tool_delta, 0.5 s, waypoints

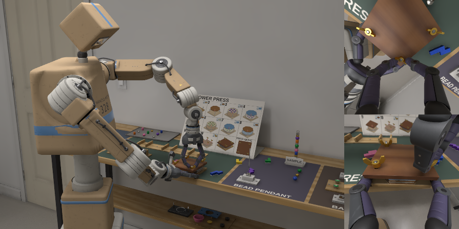R 49 681 1547, 53 37 76, 82 0 -57, 118, tips 0 -68 146, 0 67 147. L 85 630 1520, 0 100 0, 98 0 21, 16, tips 0 17 146, 0 -16 147. Base. Camera 692, 0 26 97, 100 1 0

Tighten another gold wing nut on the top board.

R500501500500500499485t500522504i500467503 L500500500499500637484t500494498i500508497 B500500500
